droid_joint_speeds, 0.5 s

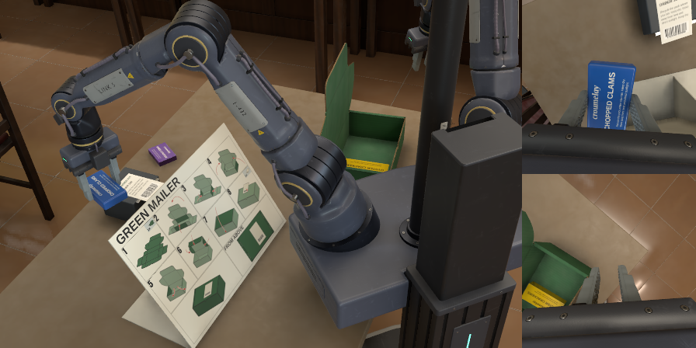R joints -26 27 -43 106 2 33 -15, 486 -295 223, 26 -2 -97, 0 -100 2, 26. L joints 36 15 -22 88 -6 61 -33, 289 590 257, 0 1 -100, 38 -92 -1, 57. Torso joints 570. Base. Camera -784 532 1093, 74 -20 -64, -33 -94 -8

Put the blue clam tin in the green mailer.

[0.00, 0.00, 0.00, 0.00, 0.00, 0.00, 0.00, 0.77, -0.38, -0.65, 0.18, 0.47, -0.38, 0.25, 0.71, 0.57, 0.000, 0.000, 0.000, 0.000]
